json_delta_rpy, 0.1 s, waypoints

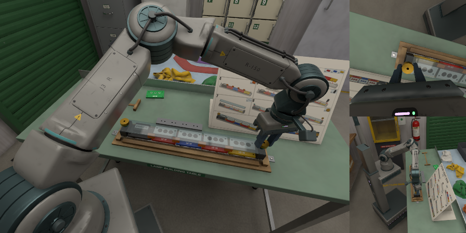R 5 -569 81, 0 0 -100, 33 94 0, 30. Base. Camera -132 -162 509, 62 -35 -71, -48 -88 1

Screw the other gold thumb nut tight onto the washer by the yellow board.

{"arm": {"position": {"x": 0.1, "y": -0.4, "z": 2.2}, "rotation": {"roll": -0.2, "pitch": -0.2, "yaw": -41.3}, "grip": 0.01}, "base": {"forward": 0.2, "left": 0.0, "turn_left": 0.0}}
